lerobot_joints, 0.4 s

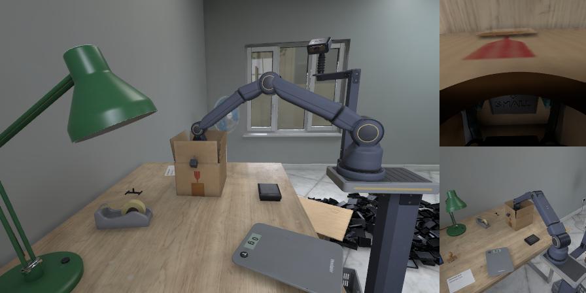R joints 15 58 8 68 -8 54 -94, 644 -108 897, 0 0 -100, 100 -4 0, 75. Camera 475 722 1261, 11 -96 -24, -99 -10 -3
{"j1.pos": 15.4, "j2.pos": 58.1, "j3.pos": 7.6, "j4.pos": 68.4, "j5.pos": -8.2, "j6.pos": 53.9, "j7.pos": -94.4, "grip.pos": 78}

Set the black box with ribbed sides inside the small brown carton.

{"j1.pos": 15.4, "j2.pos": 58.3, "j3.pos": 7.6, "j4.pos": 68.3, "j5.pos": -8.2, "j6.pos": 53.8, "j7.pos": -94.3, "grip.pos": 92}
